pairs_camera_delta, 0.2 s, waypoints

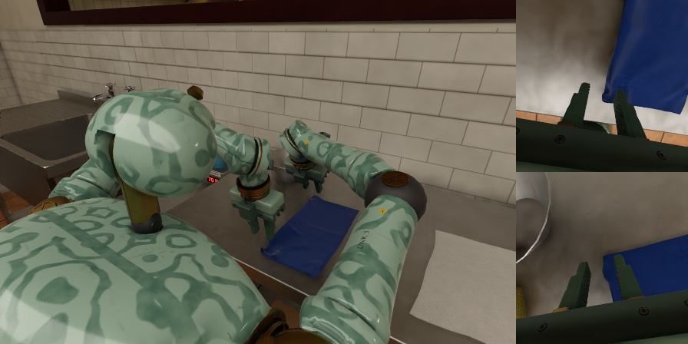R 159 42 871, 30 58 76, 81 26 -52, 32. L 11 137 689, 14 81 58, 81 24 -54, 33. Camera 1384, -1 -89 -45

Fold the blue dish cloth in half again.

R: position x=+18 y=-1 z=-35 rotation rx=-1.5 ry=+2.5 rz=+8.4 grip=+5 | L: position x=+0 y=-20 z=+2 rotation rx=+0.1 ry=+6.6 rz=+2.5 grip=+5
